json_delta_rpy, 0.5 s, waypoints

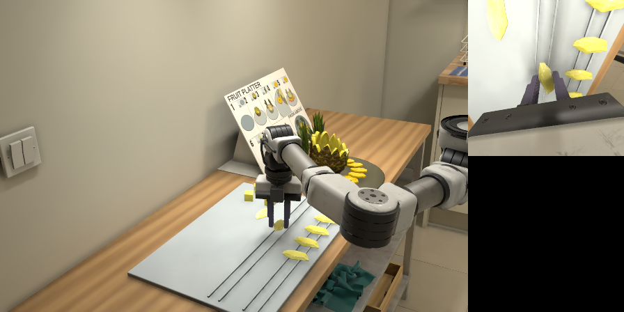R 639 133 56, -1 3 -100, -94 -34 0, 27. Base. Camera 128 1129 718, 50 -78 -39, -85 -52 -4

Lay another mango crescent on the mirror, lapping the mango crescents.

{"arm": {"position": {"x": -29.7, "y": -154.0, "z": -2.1}, "rotation": {"roll": 0.0, "pitch": 0.4, "yaw": -35.0}, "grip": 0.23}, "base": {"forward": -0.1, "left": 0.1, "turn_left": 0.0}}
